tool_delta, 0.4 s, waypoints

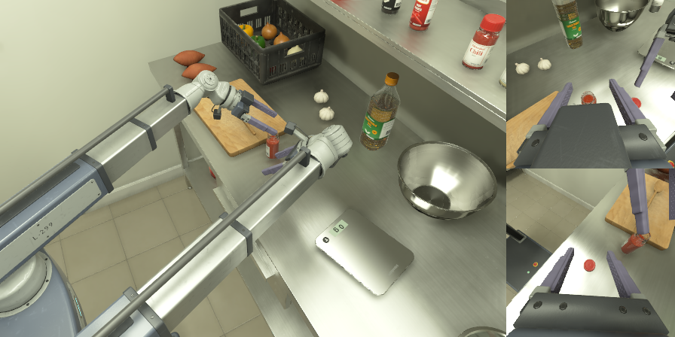R 42 780 710, -59 72 36, 53 0 85, 64. L 45 749 851, 81 59 -3, -3 0 -100, 72. Camera 907, -1 75 66, 100 2 0

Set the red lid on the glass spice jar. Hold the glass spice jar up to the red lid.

R477500523500502500500 L474500520500502500500
